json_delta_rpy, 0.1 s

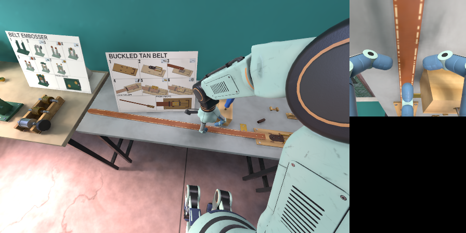R 384 97 39, 1 -25 -97, 86 -48 13, 46, tips 0 -31 133, 27 15 132, -26 15 133. Base. Head 9 57. Camera 48 220 607, 53 8 -84, 15 -99 0

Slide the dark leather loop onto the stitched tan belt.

{"arm": {"position": {"x": -1.6, "y": -2.2, "z": 1.8}, "rotation": {"roll": 0.2, "pitch": 0.0, "yaw": 0.5}, "grip": 0.33, "thumb": {"thumb_x": 0.0, "thumb_y": -0.3, "thumb_z": 1.0}, "index": {"index_x": 2.2, "index_y": 0.6, "index_z": 2.1}, "middle": {"middle_x": -2.0, "middle_y": 1.5, "middle_z": 2.3}}}
